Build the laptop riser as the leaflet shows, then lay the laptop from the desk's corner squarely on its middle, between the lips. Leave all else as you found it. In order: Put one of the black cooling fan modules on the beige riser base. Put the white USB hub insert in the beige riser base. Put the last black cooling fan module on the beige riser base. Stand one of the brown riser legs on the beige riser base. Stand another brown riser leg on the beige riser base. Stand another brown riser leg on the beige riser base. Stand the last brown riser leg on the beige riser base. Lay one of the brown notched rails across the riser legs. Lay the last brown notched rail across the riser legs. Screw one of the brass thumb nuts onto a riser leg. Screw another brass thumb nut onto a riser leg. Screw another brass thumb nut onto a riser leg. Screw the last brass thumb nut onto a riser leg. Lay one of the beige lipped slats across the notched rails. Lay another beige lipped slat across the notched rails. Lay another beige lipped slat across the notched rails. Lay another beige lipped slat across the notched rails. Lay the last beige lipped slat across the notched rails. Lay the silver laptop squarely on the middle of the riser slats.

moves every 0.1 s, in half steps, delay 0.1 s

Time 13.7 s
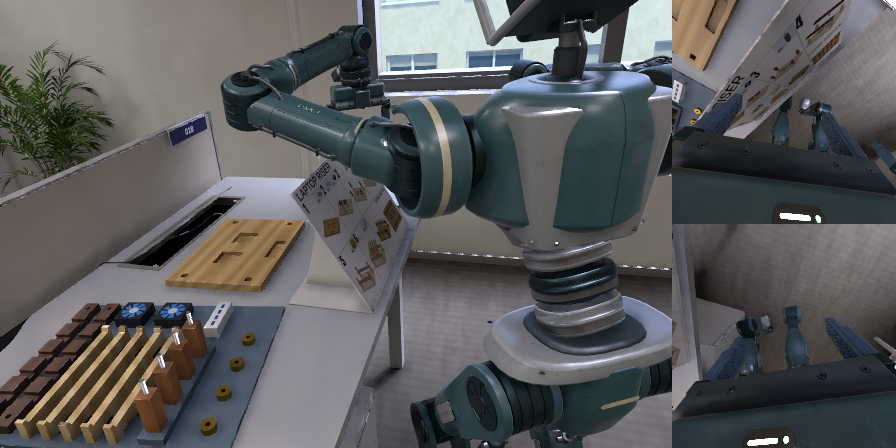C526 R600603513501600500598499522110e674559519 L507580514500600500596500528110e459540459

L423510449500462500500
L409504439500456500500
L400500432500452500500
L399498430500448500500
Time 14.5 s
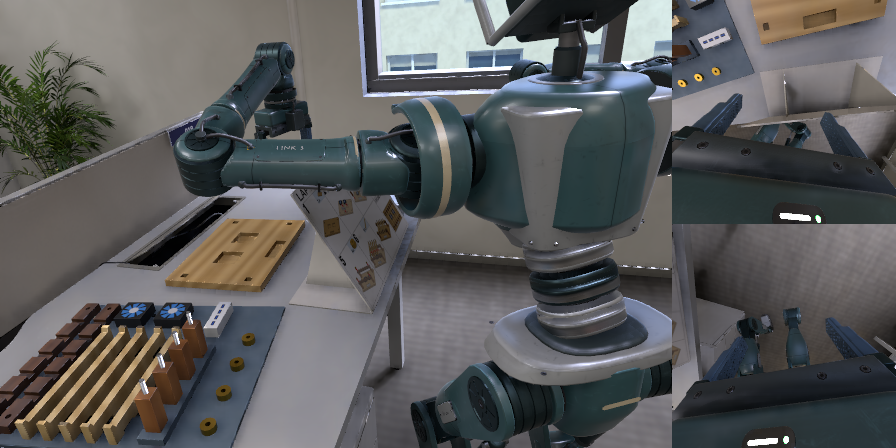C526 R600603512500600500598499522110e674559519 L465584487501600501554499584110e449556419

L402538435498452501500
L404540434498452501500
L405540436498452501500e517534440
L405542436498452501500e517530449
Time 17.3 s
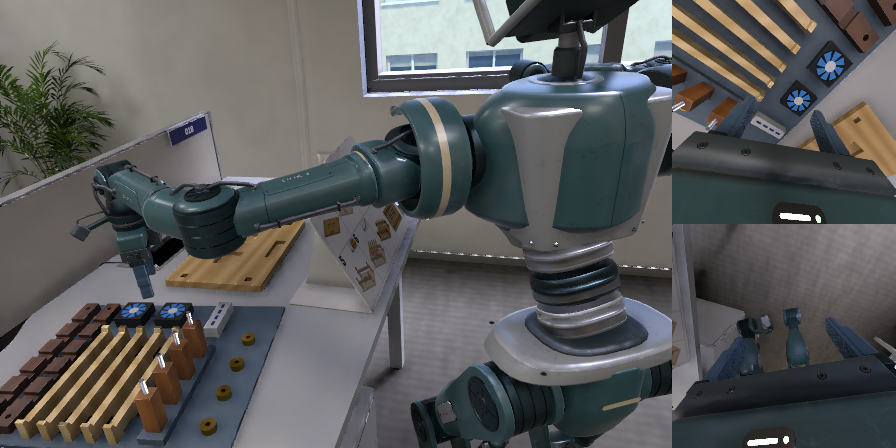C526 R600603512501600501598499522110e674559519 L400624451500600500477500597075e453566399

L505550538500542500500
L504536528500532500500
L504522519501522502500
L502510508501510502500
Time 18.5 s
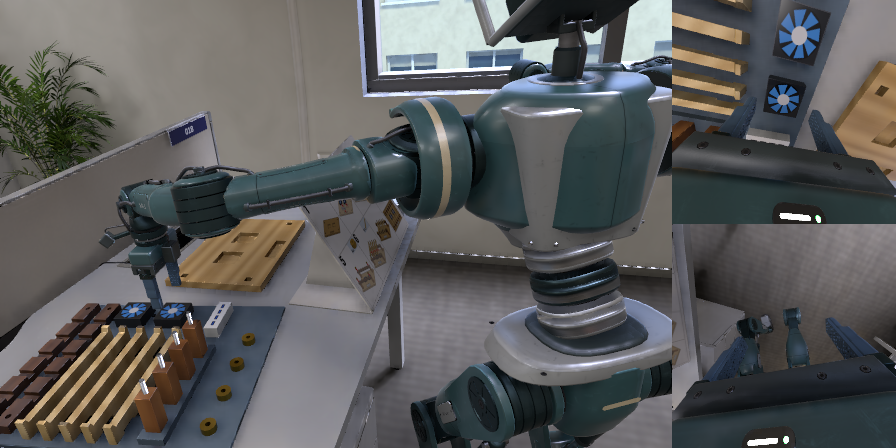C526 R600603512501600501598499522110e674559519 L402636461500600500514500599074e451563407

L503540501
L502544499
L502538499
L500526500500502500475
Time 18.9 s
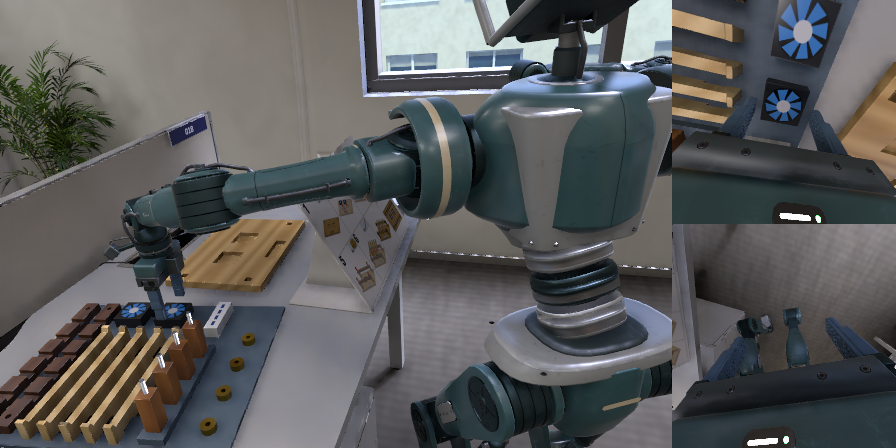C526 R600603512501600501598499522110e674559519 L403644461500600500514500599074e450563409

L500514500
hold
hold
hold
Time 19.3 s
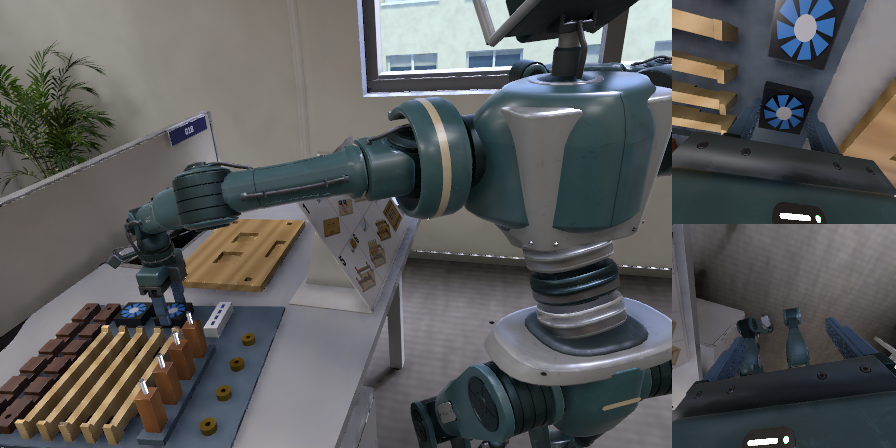C526 R600603512501600501598499522110e674559519 L403648461500600500515500599059e450563411

hold
L500498500
L501482502
L502462508
L510456534
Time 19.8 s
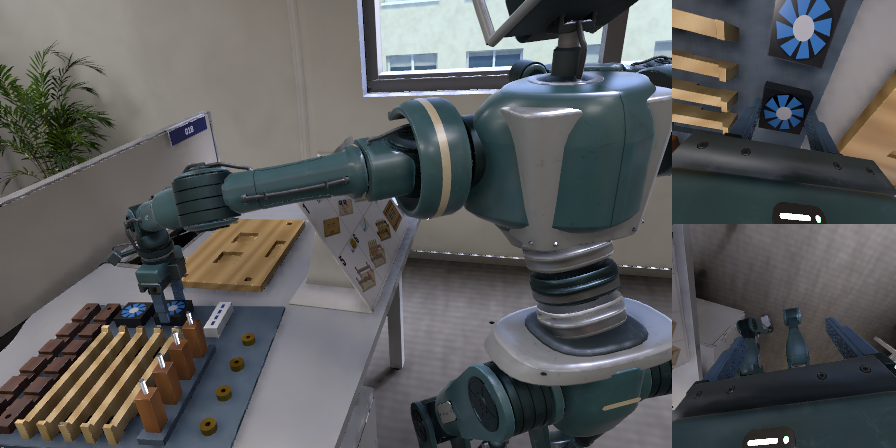C526 R600603512501600501598499522110e674559519 L403645461500600500515500599059e450563410

L518460565502502499500
L526478593500506500500
L531496609499506498500
L533506617500506500500
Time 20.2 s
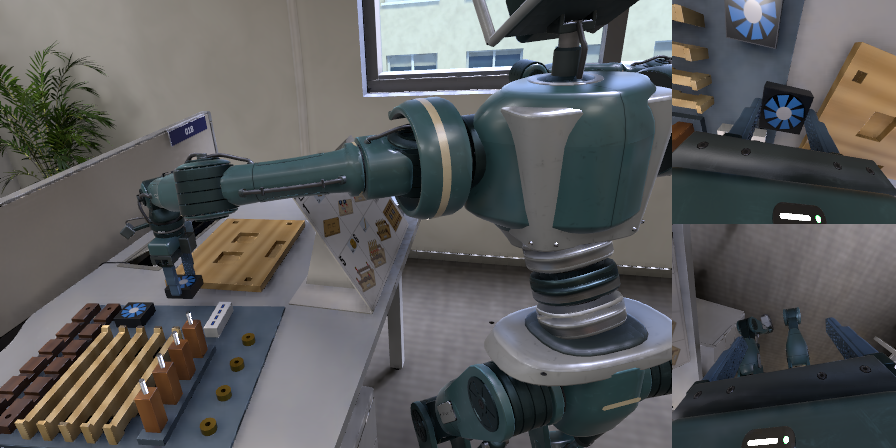C526 R600603512501600501598499522110e674559519 L408639480500600500518500598059e449561421

L533508617500506500500
L534506614500504500500e509496603
L533508612500504500500e517498605
L530508603501504502500
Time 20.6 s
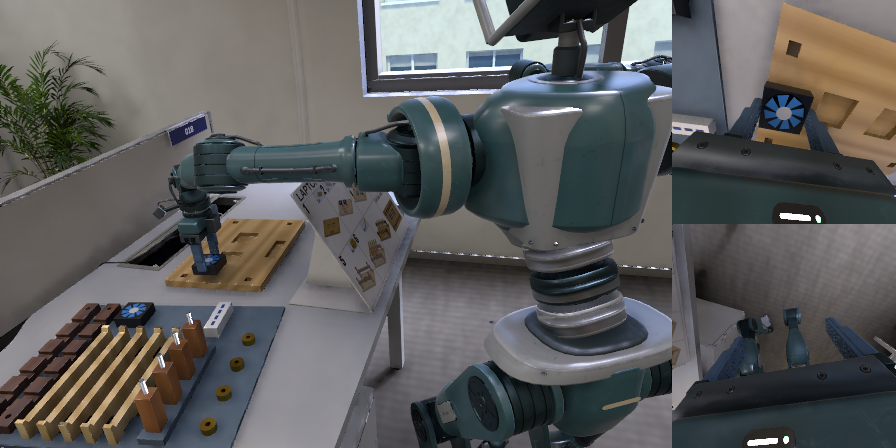C526 R600603512501600501598499522110e674559519 L415640502500600499521501598059e450560438

L525508587503504501500
L519504563502504499500
L513502541
L506502519
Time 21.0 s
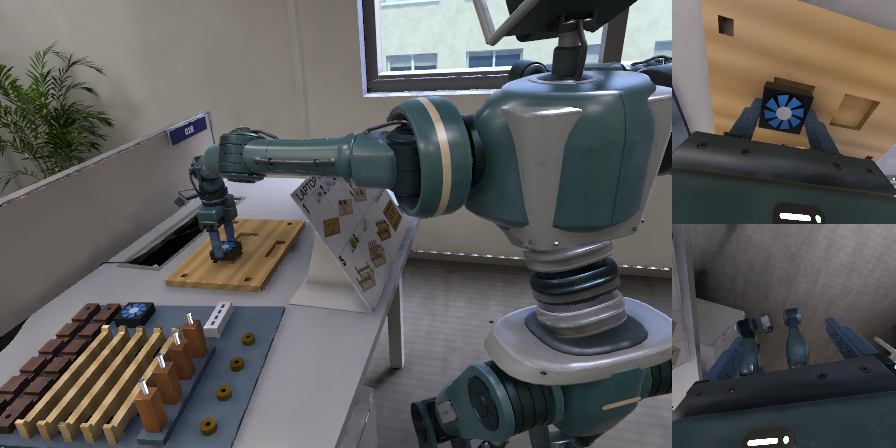C526 R600603512501600501598499522110e674559519 L420642520500600500524500597059e456563459

hold
hold
hold
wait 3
L496506500
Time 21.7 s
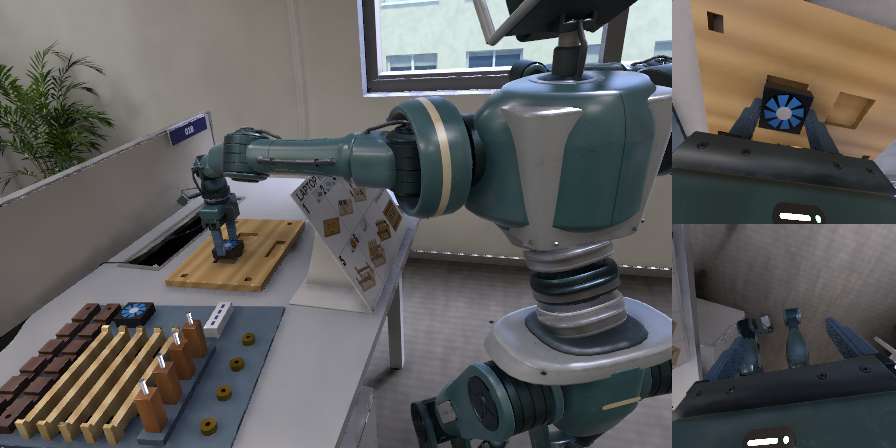C526 R600603512501600501598499522110e674559519 L421642521500600500524500597059e456563459

L493514499
L496518500501502502500
L498514501
L500516500500500500500
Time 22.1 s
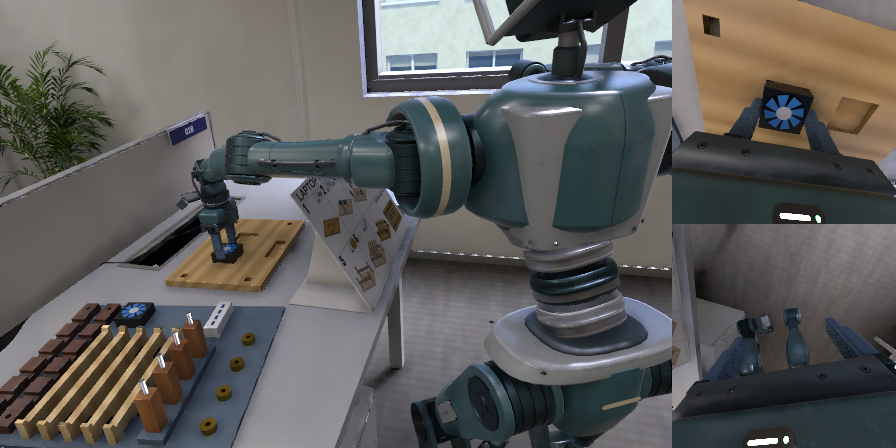C526 R600603512501600501598499522110e674559519 L419645521500600500525500597059e457565460

L500520500
L500514500
hold
L500504500
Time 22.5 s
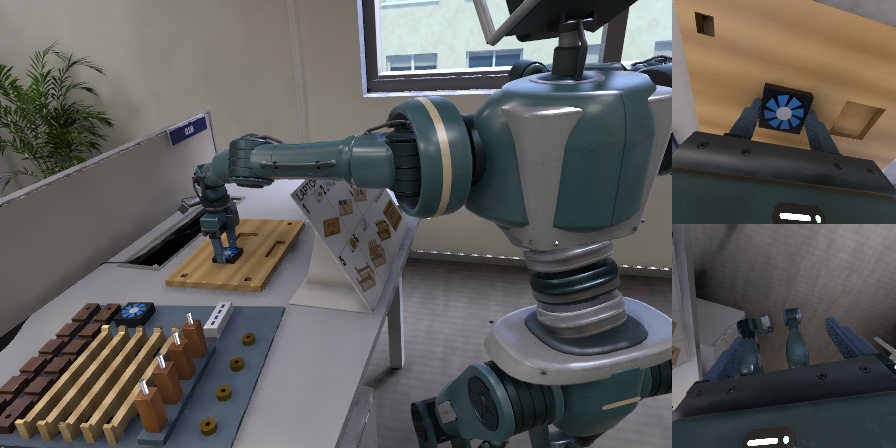C526 R600603512501600501598499522110e674559519 L419647521500600500524500597059e458567461

hold
L500504500500500500512
hold
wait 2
L500494500
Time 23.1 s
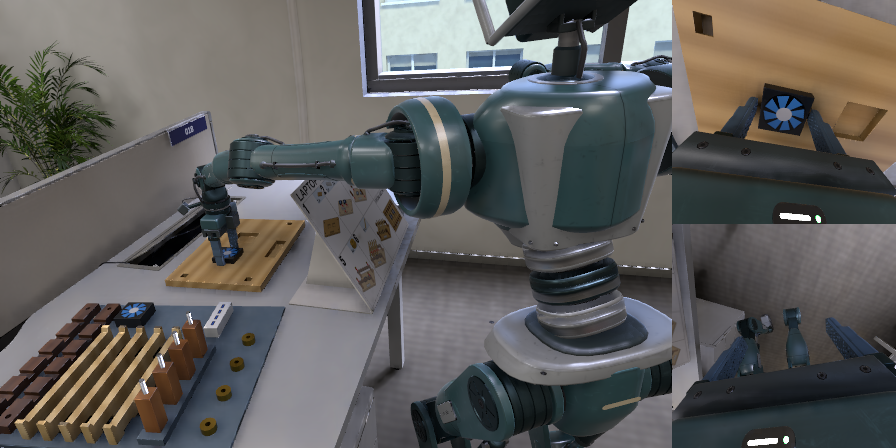C526 R600603512501600500598499522110e674559519 L419648521500600500525500597071e458567462

L499478498
L500460491500500500533
L504450461500498500500e471454440
L509452429
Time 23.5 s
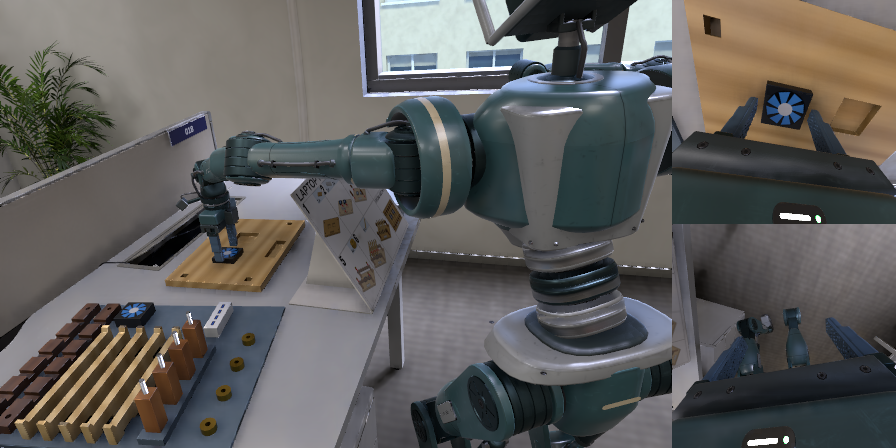C526 R600603513501600500598499522110e674559519 L420642519500600500524500597078e454561455

L514468398500496500500
L516486381500494500500
L517494374499494498500
L519496373499494498500
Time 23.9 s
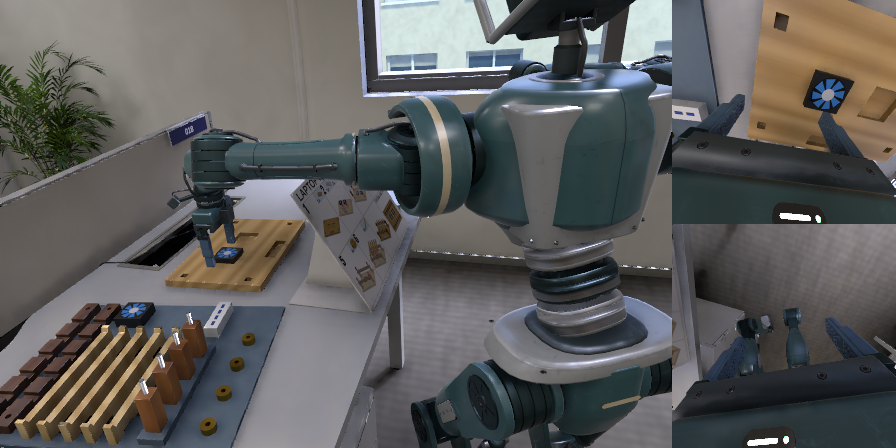C526 R600603512501600500598499522110e674559519 L422636499500600500521500598104e449558433

L519498373498494501500e517532367
L518498376498496501500e531542371
L516500386499496498500e536538388
L514500401499496498500e539528410
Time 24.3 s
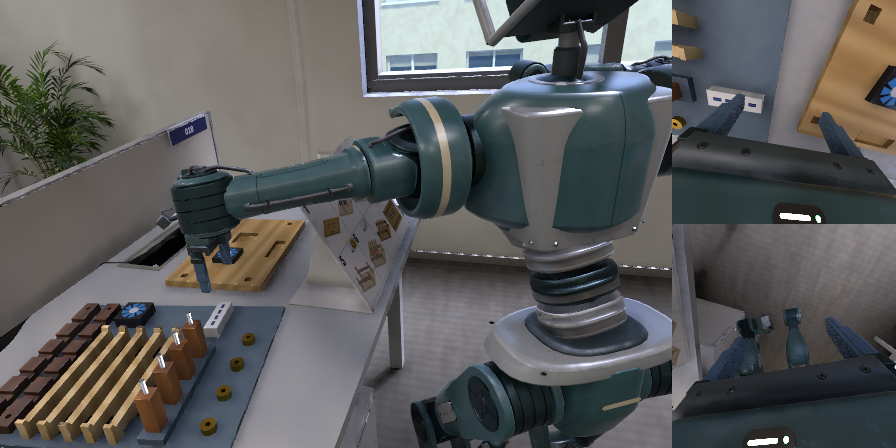C526 R600603512501600500598499522110e674559519 L426635472499600500517500598104e452565403

L508500424
L506500453499498498500
L504502475
L501500493
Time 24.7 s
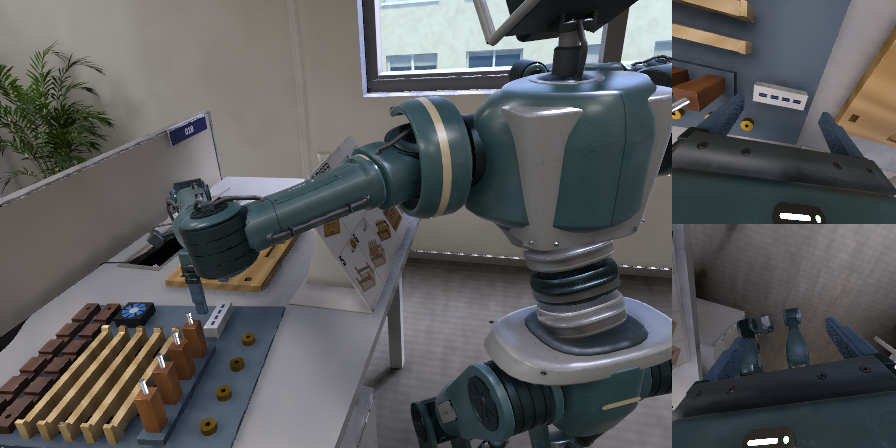C526 R600603512501600501598499522110e674559519 L428635455500600500515500599104e459569387

hold
hold
hold
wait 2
L501514502
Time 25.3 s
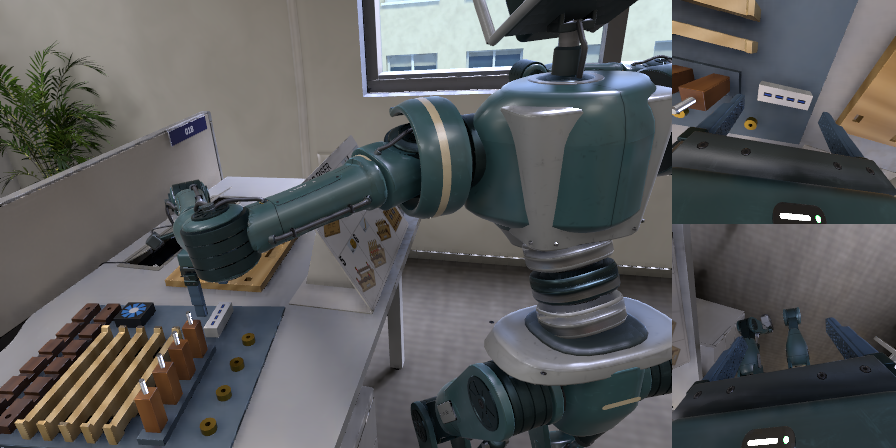C526 R600603512501600501598499522110e674559519 L428635454500600500515500599104e459569387

L501530502
L501542502
L501548502
L500540500
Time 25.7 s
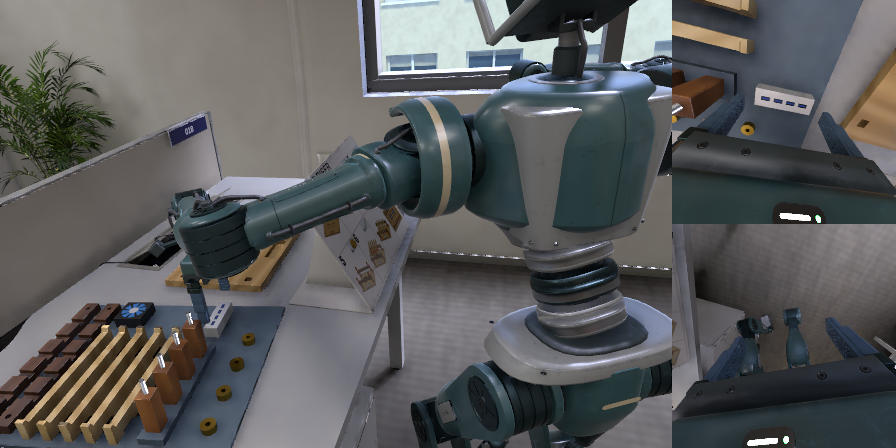C526 R600603512501600501598499522110e674559519 L429642455501600500515500599104e458568389

L500528500501500502475e497502506
L500516500e499506503
L500504500500500500500e500502500
Le500500500
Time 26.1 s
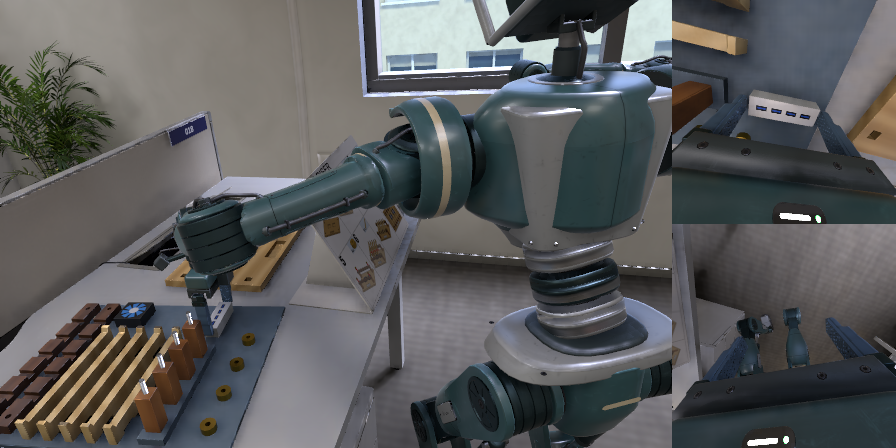C526 R600603512501600501598499522110e674559519 L429648455500600500515500599090e457569390

hold
hold
L500498500
L501480502
L502462508
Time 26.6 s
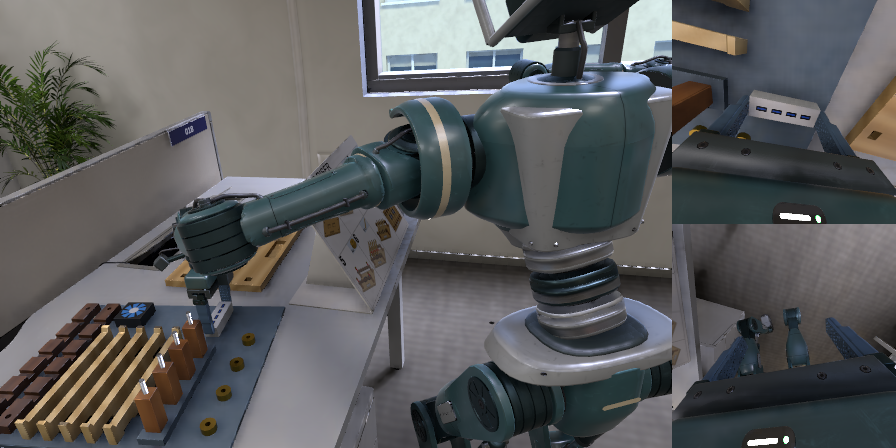C526 R600603512501600501598499522110e674559519 L429647455500600500515500599089e458569389

L509454532
L518458561500502500500
L525474591500504500500
L531492609500506500500
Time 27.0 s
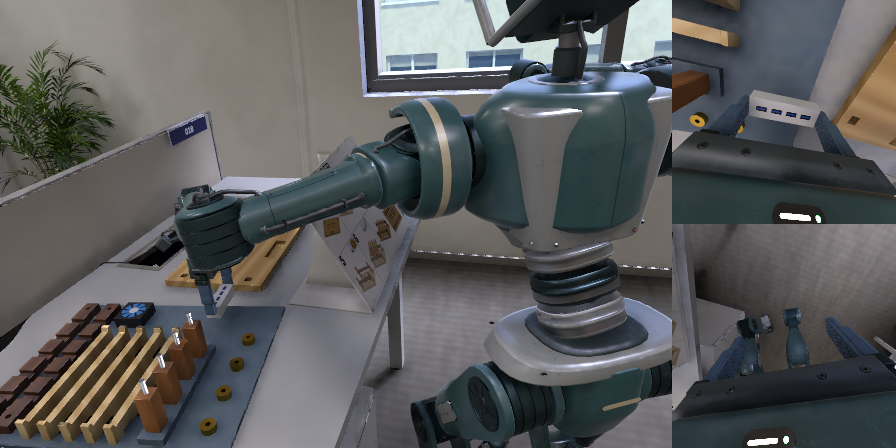C526 R600603512501600501598499522110e674559519 L431638464500600500516500599089e454566397

L533504617
L534506618500504500500
L533504617502506499500e487470617
L533504617502506499500e498472620
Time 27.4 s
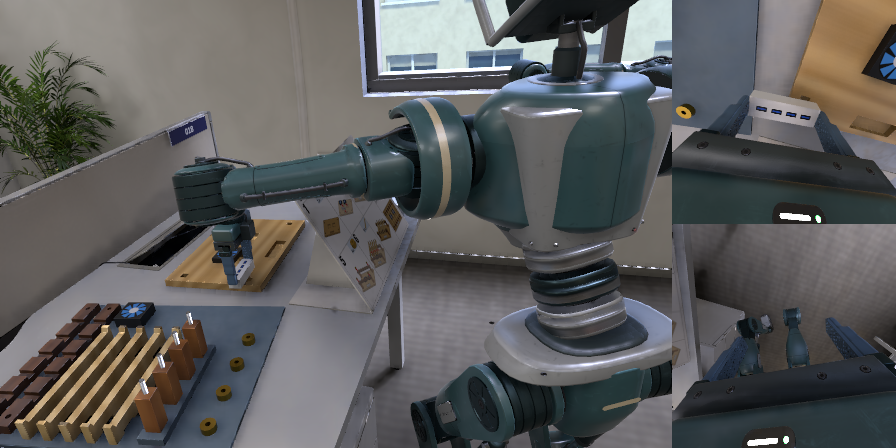C526 R600603512501600501598499522110e674559519 L439638490500600499519501598089e449560423

L533506617e507478624
L531506613501504502500
L530506600
L525504587502504499500
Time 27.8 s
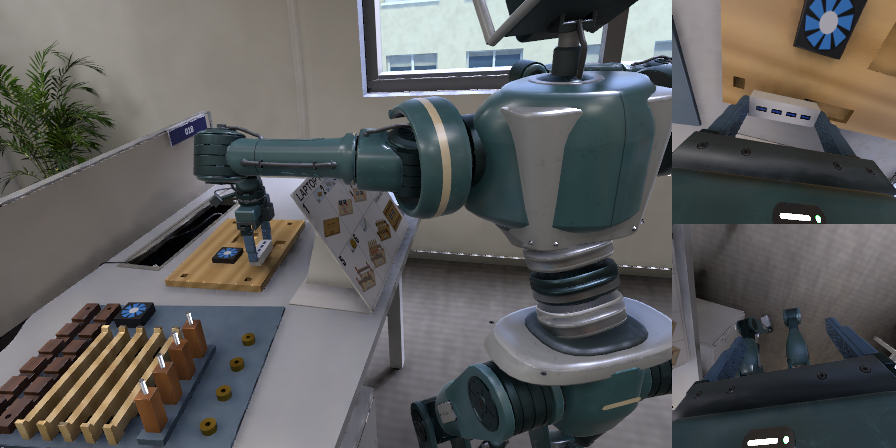C526 R600603513501600501598499522110e674559519 L445640512500600499522501598089e451557443

L519504563502504499500
L513502543
L505500522
hold
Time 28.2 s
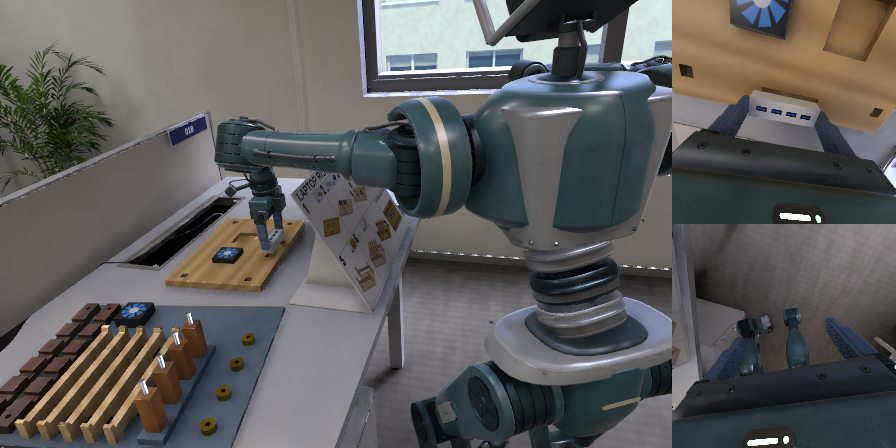C526 R600603512501600501598499522110e674559519 L450641527500600500524500597089e456558458

hold
hold
hold
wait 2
L500508500
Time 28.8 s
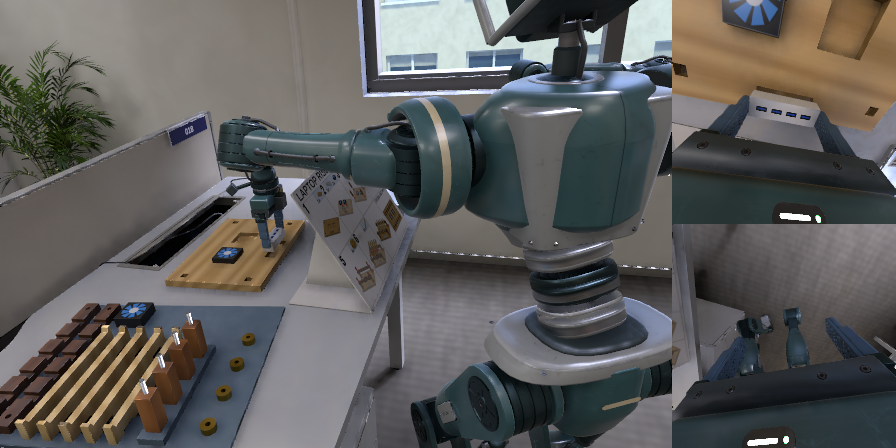C526 R600603512501600501598499522110e674559519 L450641527500600500524500597089e456558458

L500516500
L500518500499502503500
L500514500
L500512500500500500500
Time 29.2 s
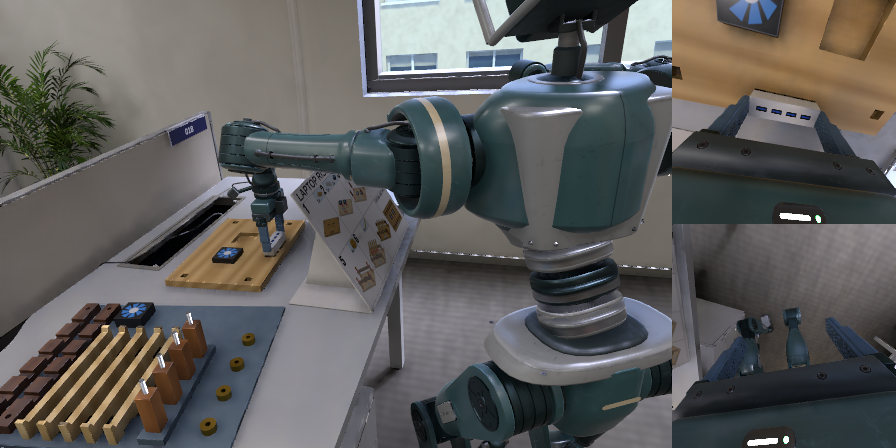C526 R600603512501600501598499522110e674559519 L450644527499600500525500597089e456559459

L500512500
L500516500e502502508
L500518500e502502508
hold
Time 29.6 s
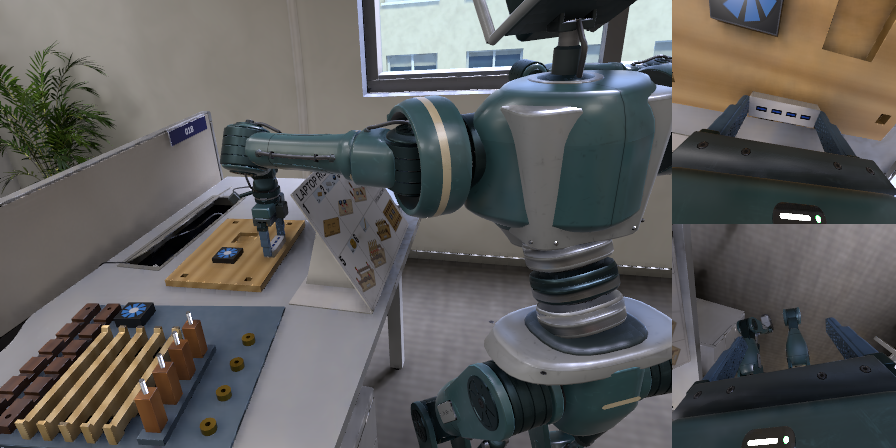C526 R600603512501600501598499522110e674559519 L450648527500600500525500597089e457560460

L500504500
hold
hold
L500504500500500500512
hold
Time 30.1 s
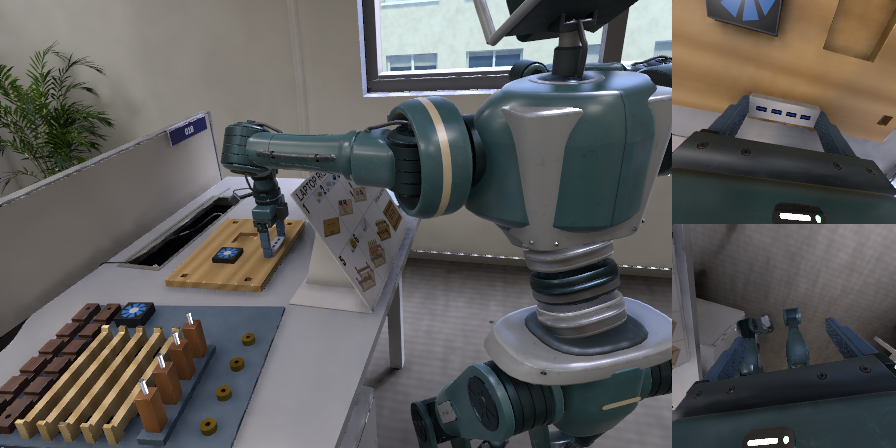C526 R600603512501600501598499522110e674559519 L450648527500600500525500597089e457560460

hold
hold
L499488498
L498470497
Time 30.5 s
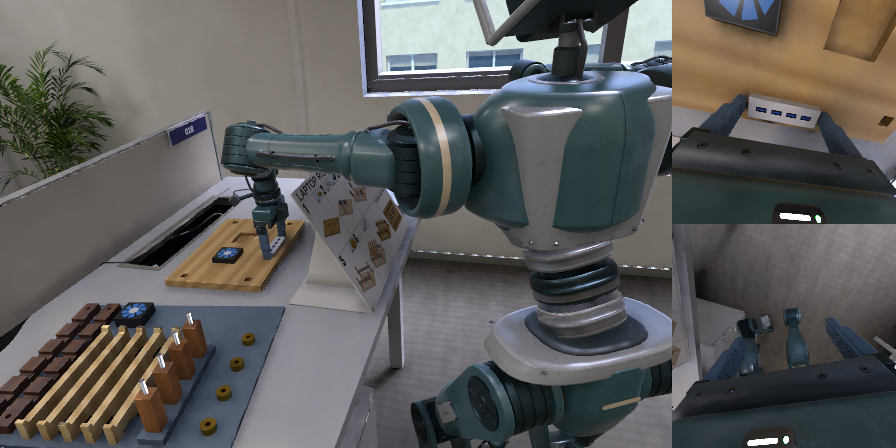C526 R600603512501600501598499522110e674559519 L450648527499600500525500597101e457561460

L485456485501500502473
L462452464501498506500
L437460444502496508500
L418478427501496511500
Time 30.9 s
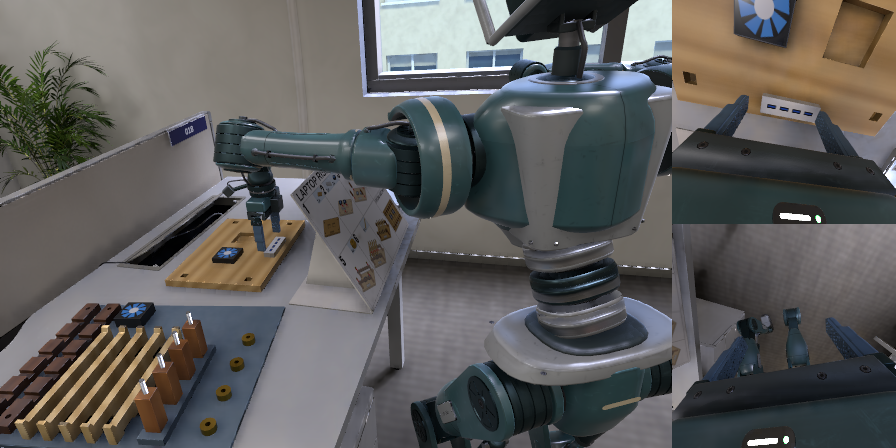C526 R600603513501600500598499522110e674559519 L446640524497600501524500597090e454557454

L410492417502496512500
L408496414503496514500
L407494415503496514500
L407494415501496513500
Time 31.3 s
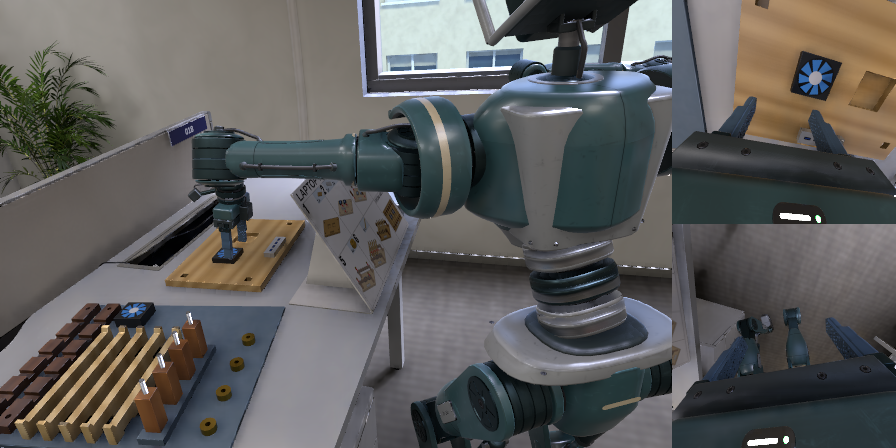C526 R600603512501600500598499522110e674559519 L427636506488599503521500598074e449558436

L407496415501496513500
L407496415502496512500
L407496415503496514500
L408496414502496515500
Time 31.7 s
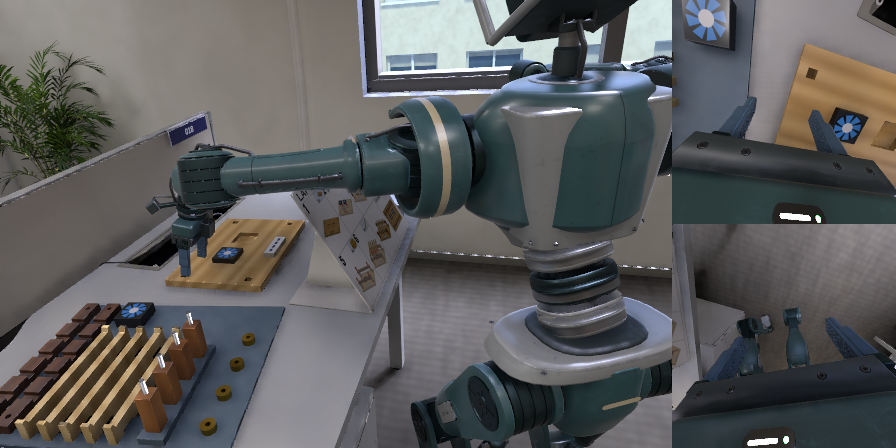C526 R600603512501600500598499522110e674559519 L406635488479598504519500598074e449560421

L414498420501496513500
L424498430501496511500
L439498444502496508500
L458498462501498506500
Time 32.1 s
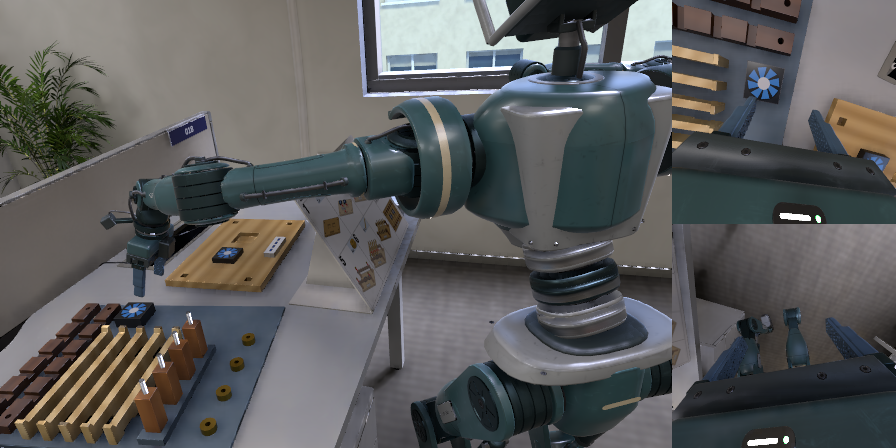C526 R600603512501600501598499522110e674559519 L385634469469595505515500599074e450562411

L476498477500500504500
L491500491
hold
hold
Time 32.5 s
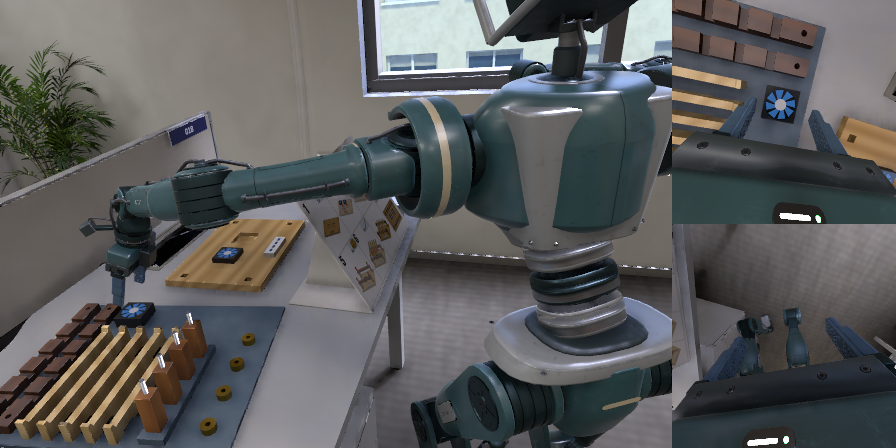C526 R600603512501600501598499522110e674559519 L381634464466594505515500599074e450562410

hold
hold
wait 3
L499514498
L499528498
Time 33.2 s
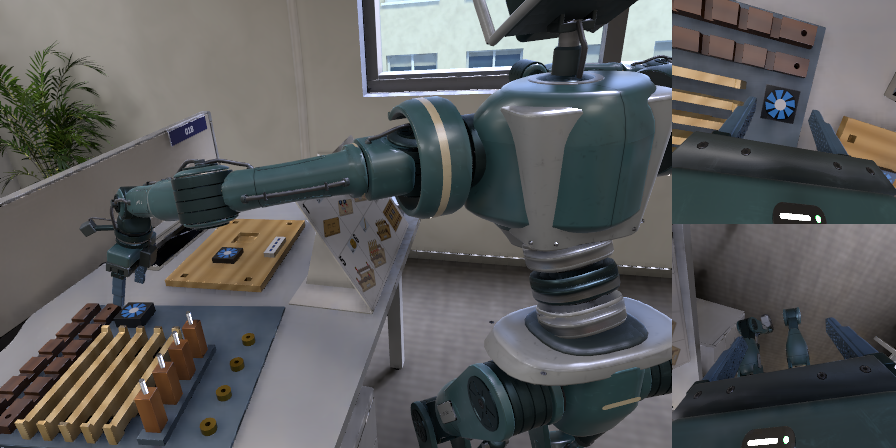C526 R600603512501600501598499522110e674559519 L381635465466594505515500599074e450562411

L498542497
L498548497
L499540498
L502530499500500500475
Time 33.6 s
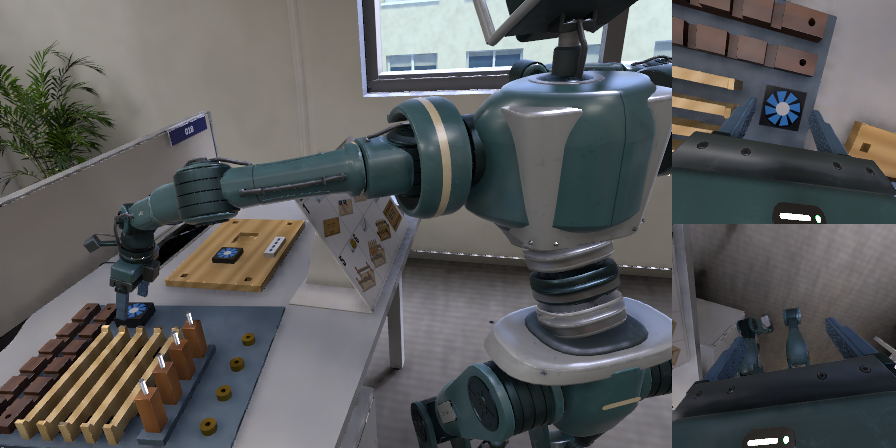C526 R600603512501600501598499522110e674559519 L380645464466594505515500599074e449563415

L502516499
hold
hold
hold
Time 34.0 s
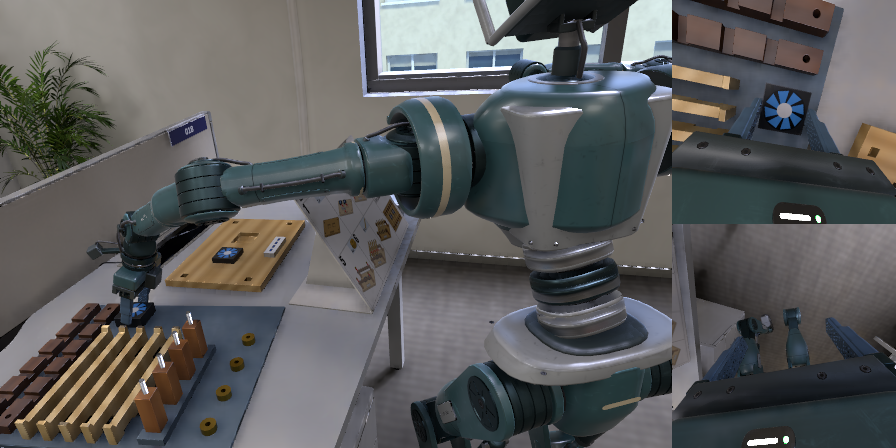C526 R600603512501600501598499522110e674559519 L381647464466594505515500599059e449563416

hold
L500496500
L501478502
L506458510
L521450538
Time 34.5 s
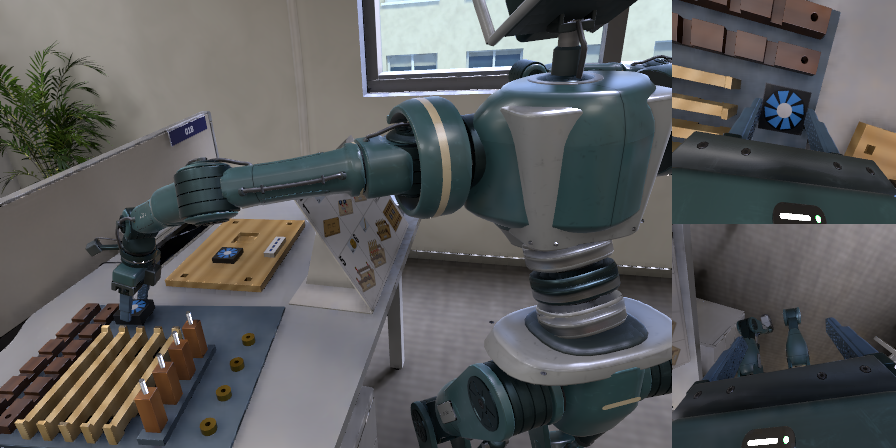C526 R600603512501600501598499522110e674559519 L381642465466594505515500599059e449562413

L536454569500502500500
L551472595498504501500
L559488609500504500500
L562494616500504500500
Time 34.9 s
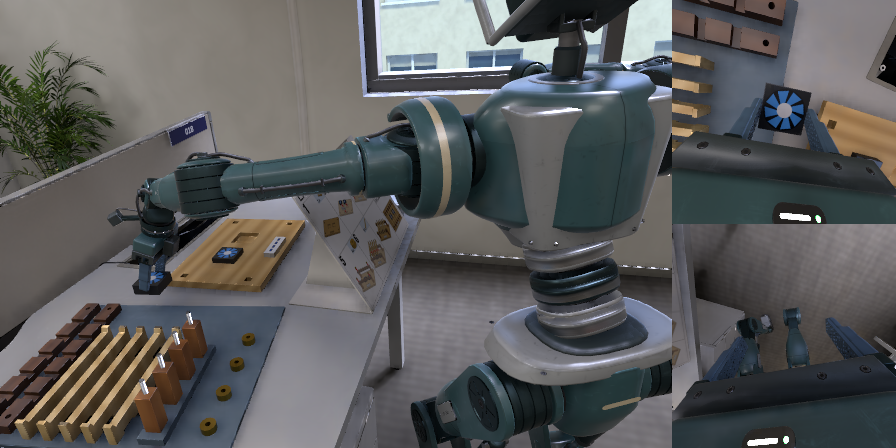C526 R600603512501600501598499522110e674559519 L390636481466594506517500599059e449562417

L562494616500504500500
L562496616500504500500
L561496615500504500500
L564496615502504499500
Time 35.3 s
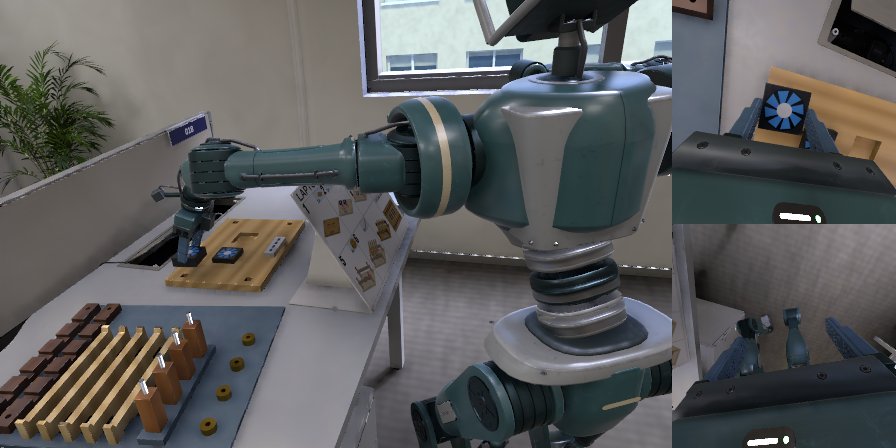C526 R600603512501600501598499522110e674559519 L404635506466594506520500598059e449561434

L564498615502504499500
L564498615500504500500
L563498614500504500500
L556504601501504502500
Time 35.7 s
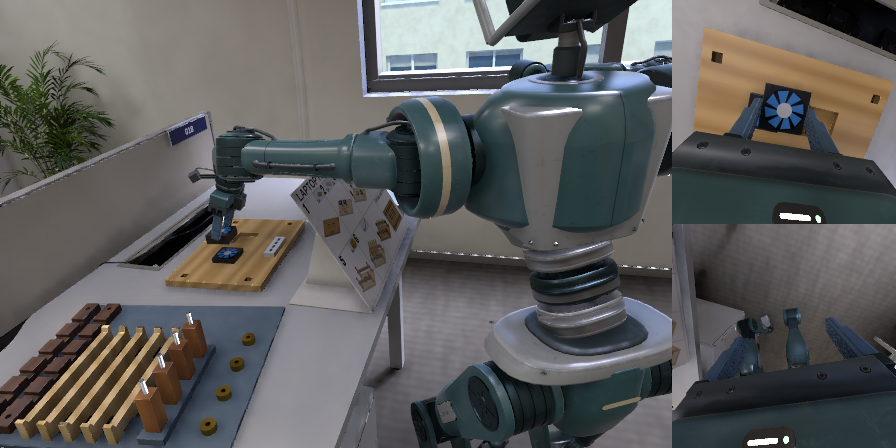C526 R600603512501600501598499522110e674559519 L418634532467594507523500597059e455562455

L547514584501504502500e552498590
L527526553e544498563
L509528525
L502524503
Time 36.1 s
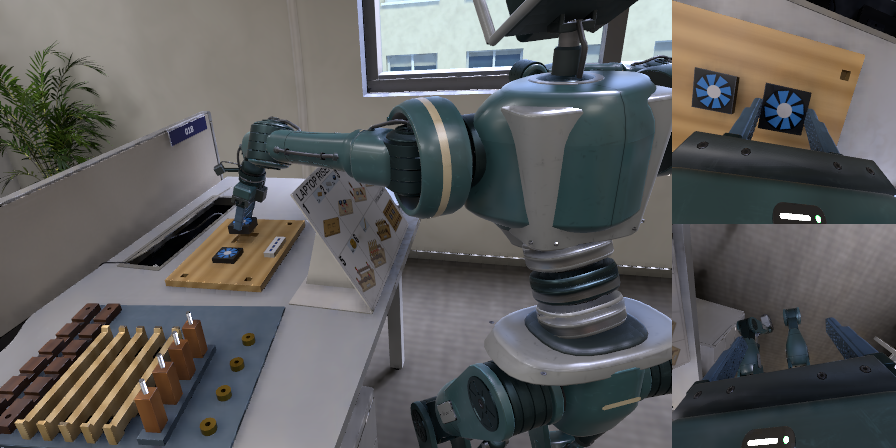C526 R600603513501600501598499522110e674559519 L426639547466594508524500597059e466564475

hold
hold
hold
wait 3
L498510501
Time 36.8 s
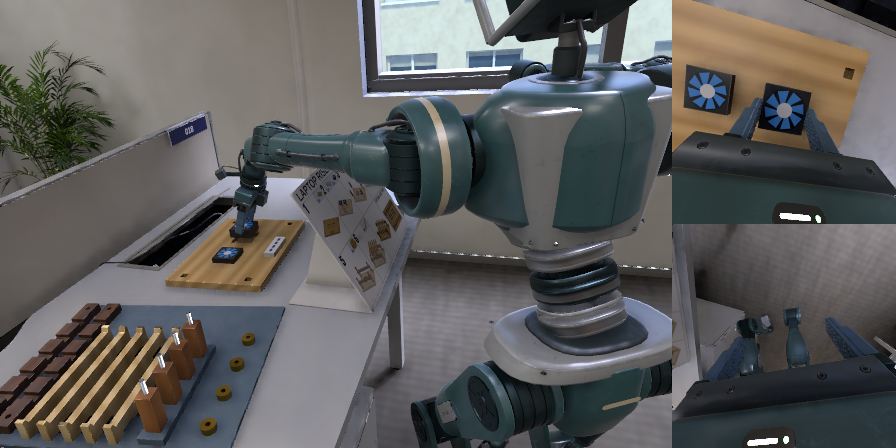C526 R600603512501600501598499522110e674559519 L426640547466594508525500597059e467565475

L496520500
L498520501
L500516500
L502518499
